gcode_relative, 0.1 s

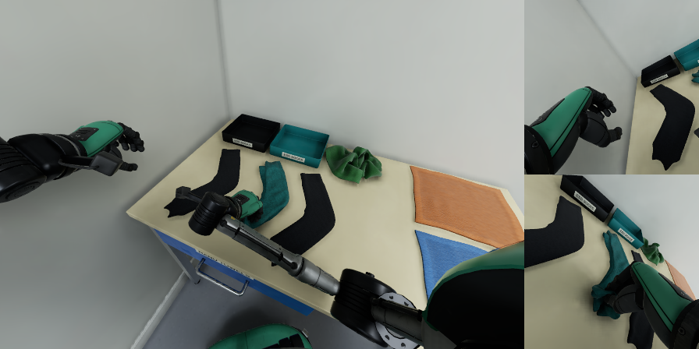R 435 -62 843, 7 -7 -100, 70 -71 10, 0, tips 16 39 124, 21 53 126, 2 50 125, -13 47 122, -27 49 109. L 520 166 1047, 42 -10 -90, -87 24 -43, 30, tips 15 -24 124, 21 -70 125, 4 -69 125, -12 -70 121, -28 -72 109. Base. Head -15 40. Camera 122 -22 1332, 68 -20 -71, -26 -97 2

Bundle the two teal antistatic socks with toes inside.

T1 G91 G1 X-1.3 Y1.3 Z-1.5 A-0.1 B0.2 C-0.1 S0.0
T2 G91 G1 X0.0 Y0.0 Z0.0 A0.0 B0.0 C0.0 S29.9
